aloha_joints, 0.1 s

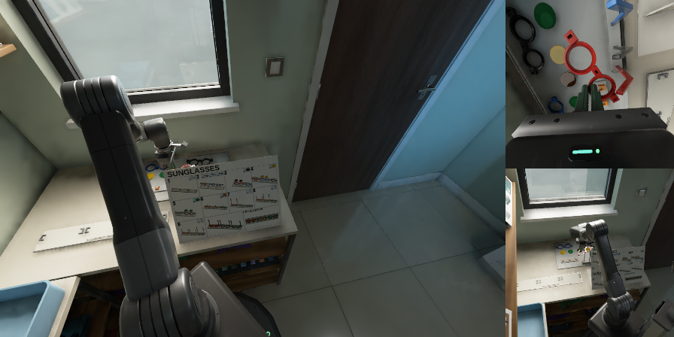R joints 21 60 65 0 55 112, 614 -280 102, 0 0 -100, -74 68 0, 5. Torso joints 493. Base. Head -46 45. Camera -111 -60 777, 49 -51 -71, -72 -69 0
[0.362, 1.047, 1.127, -0.003, 0.966, 1.953, 0.04, 0.493, 0.000, 0.000, 0.000, -0.806, 0.789]

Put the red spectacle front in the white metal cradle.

[0.261, 1.054, 1.125, 0.001, 0.960, 1.711, 0.00, 0.493, 0.000, 0.000, -0.001, -0.806, 0.789]
